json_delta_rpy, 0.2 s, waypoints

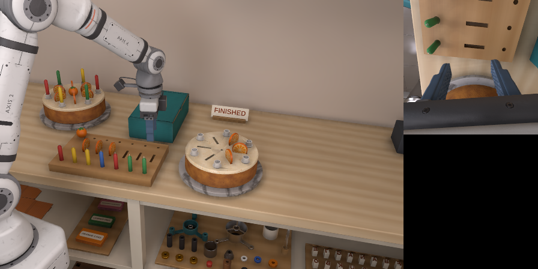R 512 -151 128, 0 -1 -100, 92 38 0, 55. Base. Camera -398 -674 752, 80 32 -52, 39 -92 4

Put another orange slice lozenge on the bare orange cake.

{"arm": {"position": {"x": -7.6, "y": 94.6, "z": -20.0}, "rotation": {"roll": 0.4, "pitch": 0.0, "yaw": -8.0}}, "base": {"forward": -0.3, "left": 0.0, "turn_left": 0.0}}
